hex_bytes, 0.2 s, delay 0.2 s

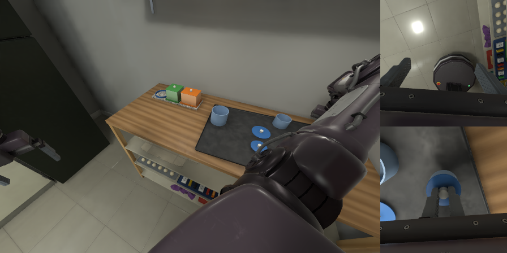R 626 461 446, 0 100 0, 75 0 -66, 15. L -493 367 191, 0 100 0, 74 0 67, 110. Base. Head -42 44. Camera 553, 0 70 72, 100 0 0

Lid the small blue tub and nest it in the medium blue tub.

8ED5B0767800800800FF780580B800800800800000800800800800800
